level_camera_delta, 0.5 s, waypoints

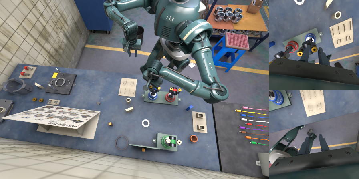R -37 656 560, 0 100 -1, -99 0 14, 32. L 79 698 336, 0 100 0, -73 0 68, 28. Base. Camera 1697, -3 91 41, 100 4 0

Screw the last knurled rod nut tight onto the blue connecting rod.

R500500500500499500500 L500500500500369500500 B500500500
